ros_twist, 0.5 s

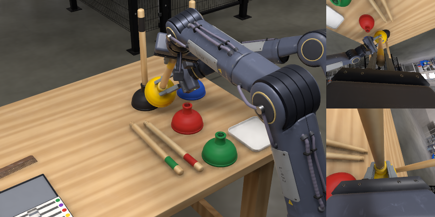R 774 -78 129, 67 53 -52, 70 -22 68, 31. L 617 29 325, 57 -40 -72, 73 65 21, 21. Camera -97 790 869, 59 -59 -56, -72 -69 -3

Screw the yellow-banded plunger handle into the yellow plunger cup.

right_twist: {linear: {x: 0.000, y: 0.000, z: 0.000}, angular: {x: 0.00, y: 0.00, z: 0.00}}
right_gripper: {position: 0.022}
left_twist: {linear: {x: 0.000, y: 0.000, z: 0.000}, angular: {x: 1.24, y: -0.88, z: -1.57}}
left_gripper: {position: 0.000}
